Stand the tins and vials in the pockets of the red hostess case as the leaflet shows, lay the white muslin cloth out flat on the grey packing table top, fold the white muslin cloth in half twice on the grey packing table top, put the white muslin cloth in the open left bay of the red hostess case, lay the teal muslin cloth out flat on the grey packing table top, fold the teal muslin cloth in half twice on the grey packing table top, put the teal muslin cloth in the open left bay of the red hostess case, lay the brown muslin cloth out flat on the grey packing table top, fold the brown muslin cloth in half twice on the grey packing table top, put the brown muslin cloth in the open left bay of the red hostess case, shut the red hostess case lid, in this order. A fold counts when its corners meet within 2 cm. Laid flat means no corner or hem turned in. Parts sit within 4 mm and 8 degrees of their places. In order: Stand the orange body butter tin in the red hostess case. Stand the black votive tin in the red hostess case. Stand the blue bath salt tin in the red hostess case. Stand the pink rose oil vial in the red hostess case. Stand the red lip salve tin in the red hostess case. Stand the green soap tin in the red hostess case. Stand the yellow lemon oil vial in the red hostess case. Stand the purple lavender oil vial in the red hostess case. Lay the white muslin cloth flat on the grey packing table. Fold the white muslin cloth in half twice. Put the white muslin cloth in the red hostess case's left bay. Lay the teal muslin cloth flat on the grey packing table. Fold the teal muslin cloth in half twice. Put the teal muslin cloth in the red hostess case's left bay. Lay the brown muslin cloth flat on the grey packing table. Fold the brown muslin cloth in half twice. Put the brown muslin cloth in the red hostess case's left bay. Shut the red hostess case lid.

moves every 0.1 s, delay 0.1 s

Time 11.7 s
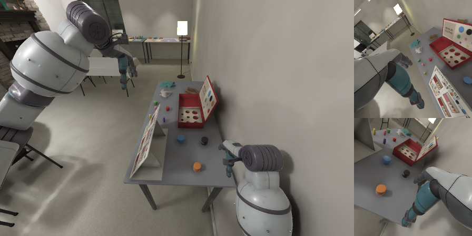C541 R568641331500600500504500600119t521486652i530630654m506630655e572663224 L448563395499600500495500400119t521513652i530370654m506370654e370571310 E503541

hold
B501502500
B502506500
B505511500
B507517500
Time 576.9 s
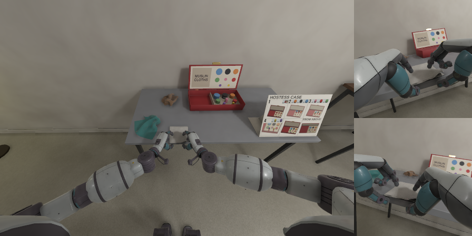C548 R519681361453576545500450586035t522520653i521596655m509554593e643616269 L498680362547576544500550413034t521480653i522404655m509446593e378633251 E500548

hold
hold
R500506500 L500506500
R500511500 L500511499
R500511500e497503501 L501511499
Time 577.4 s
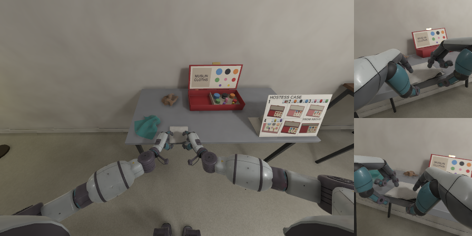C548 R519682362454576545500450586035t522520653i521596655m509554593e643617269 L498681362547576544500550413034t521480653i522404655m509446593e379634251 E500548

R500507501 L500508500
R500506501 L500506501
R500505500
Ri500499500 L499503500
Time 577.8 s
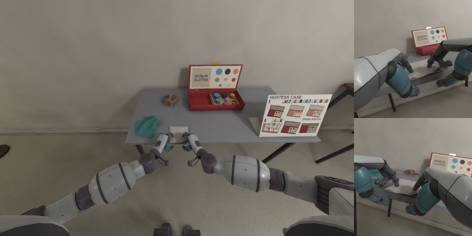C548 R519686362453576545500450586035t522520653i521596655m509554593e641618269 L498685362547576544500550413035t521480653i522403655m509446593e381636249 E500548

hold
Li499502499
Li499503499
R500501500i500498500
R500501499 L500502499
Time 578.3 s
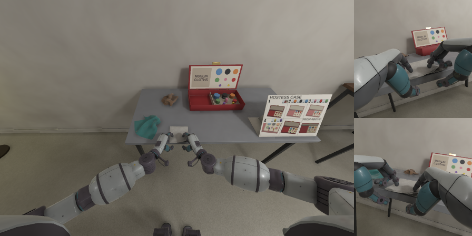C548 R519686362453576545500449586036t522520653i521597655m509554593e641618269 L498685362547576544500550414035t521480653i521403654m509446593e381636249 E500548

R500501498 L500502497i499504500
R500501496i500497500 L499502495
R500501493 L499502494i500505500
R500501491 L500502492i500506500
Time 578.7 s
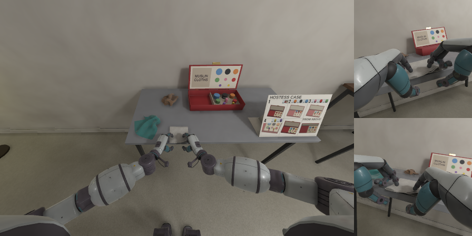C548 R519686360454576545500449586036t522520653i521597655m509554593e641618268 L498685360547576544500550414036t521480653i521402654m509446593e381636248 E500548

R500501491i501496500 L500502491
R500501492 L500502492i500507500e496498497
R500501493 L499503493
R500501494i500496499 L499503494
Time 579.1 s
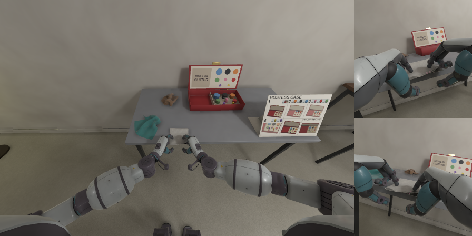C548 R519686357454576545500449586035t522520653i522597655m509554593e642618266 L498685357547576545500551414035t521480653i521403655m509446593e380636246 E500548

R500501496 L500503495
Li500507499
Li501507499
Li501507499
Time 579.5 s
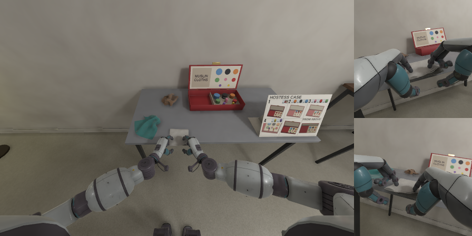C548 R519686355454576545500449586035t522520653i522595654m509554593e643618265 L498685356547576545500551414035t521480653i521404654m509446593e380636244 E500548

Li501507500
Ri499497500 Li500507500
Rt500502500 Lt500499500i500503500
R500498500501500500500t500505500i500495501 L500500500501500500500t500495500i500501500
R501495500504500500500t500508500i501492501 L500497500503500500500t500492500i500499500
R502494501507500501500t500510500i501494500e501501496 L499495501507500500500t500490500
R503495501509500501500t500504499i501496499 L499494501510500500500t500499500i500505500
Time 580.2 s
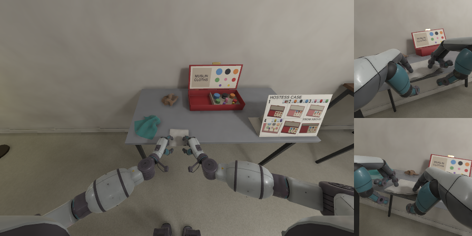C548 R519685355454576546500448585031t522523653i522593655m509554593e643619264 L498684355547575546500552415032t521477653i522404655m509446593e380636242 E500548

R504497501512500500500t499499500i500497500 L498497500512500500500i500502500
R504499500514500500500t499500500i500497500 L497499501513500500500t500499500i500504500e516514475
R505500501514500500500t500503500i500497500 L496501501514500500500i501505500
R504501501514500500500t500501500 L497502501514500500500t500496500
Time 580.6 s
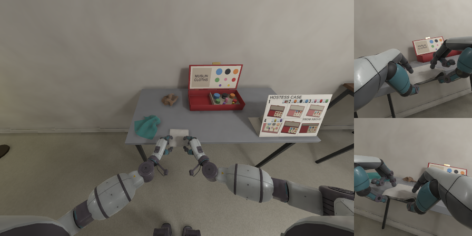C548 R521683356454568557500436577023t521528653i522587655m509554593e642621261 L498682356547568556500564423027t521474653i522406655m509446593e385641233 E500548

R504504502514500501500t501506499i501494499m500500498 L498505501514499500500t500497500i501505500
R503507501514500501500t501509498i502490498m500499496 L498506501514499500500i500505500
R502507502512500500500t500500501i500501500m500500501 L498507501512500500500i500503500
R501507501510500500500t499498501i499502501 L499506502510501500500t500493499i500507499m500500497
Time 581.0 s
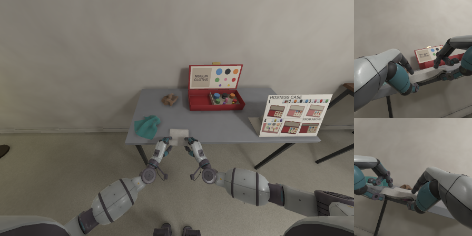C548 R523683357453553571500420560013t522534652i524580654m509554591e639625259 L496683357547553571500580440020t522469653i523413655m509446593e390644230 E500548

R502506501507500500500t500501500i500499500m500500501 L500505501507500500500t500501500i500501500m499500500
R501504500505500500500t500506499i500494499m500499496 L500504501505500500500t500497499i500504499m499500500
Rt500504499i500496499 Lt500502500i500498500m500500502
Rm500500496
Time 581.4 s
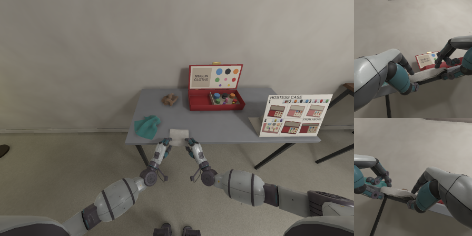C548 R524685358453544577500414550011t522535653i524579654m509554591e636627259 L496684358547545576500586450016t521467653i523417654m508446592e390644234 E500548

R500501500t500499501i500501501m500500497 Li500498501
Ri500502501m500501498
Rm500501500 Lt500496500i500503500m500500499
Ri500499500m500500502 Lt500494499i500506498m500501496
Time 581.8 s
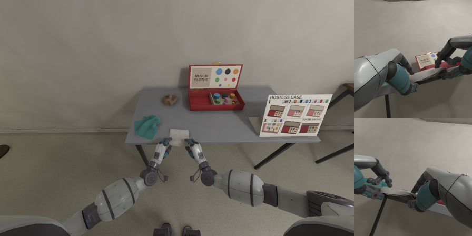C548 R523685358454544577500413550011t522536653i524579654m509554586e636628260 L496684358547544576500586450017t521468653i523415655m509446593e390644235 E500548

Ri500499500 Lt500495500i500504499
Rm500500503 Lt500498500m500500496
Lt500501501i500499501m500500497
Lt500501500m500499498
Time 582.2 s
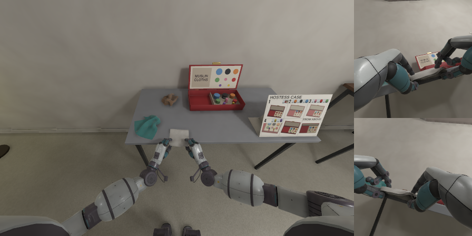C548 R524685358454544577500413550010t522535653i524578655m509554589e636628260 L496684358547544576500586450010t522463653i523420654m509446588e389644235 E500548

hold
Rm499500501 Lt500499500m500500501
Rt500502499i500499500 Lt500498500i500502500m500500502
R500500498t500506499i500495499m499500500 L500499499t500496499i500504499m499500500
R501499496t500509498i501491498m500500496 L500497498t500496499i500504499m500499497
R501498496t501510497i502490497 L500496497t500496499i500503499m500500496
R500497497t501508498i502491498m501500496 L500495497t500495499i500502499m500500496
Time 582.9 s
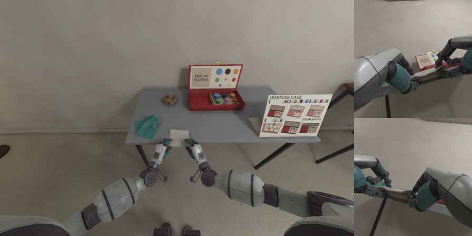C548 R524685357454544577500413550006t522539653i524576654m508554590e637627259 L496684358547545576500586450008t522462653i523421654m508446588e389644234 E500548

R499496497i501494498m501500496 L500496497t500497500i500501500m500500497
R499496498t500505499m500500496 L500498498t500499500
R500496499t500506499i500494499m500500496 L500498498
R500496500m500500496 L500497499t500499500i500501500
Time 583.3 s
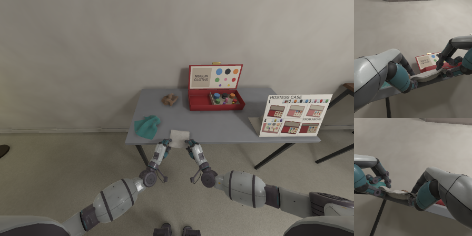C548 R524683356454544577500413550000t522544652i525570653m509554584e637627258 L496682357547544576500586450004t522458652i524424654m509445583e388643233 E500548

R500496500i501494498
R500496500t500508498i501492498m500501497 L500498500t500498500i500503500m500500499
R500497500 L500498499t499503501i499497501m500500511
R500497500m500501499 L501498499t500499501i500500501
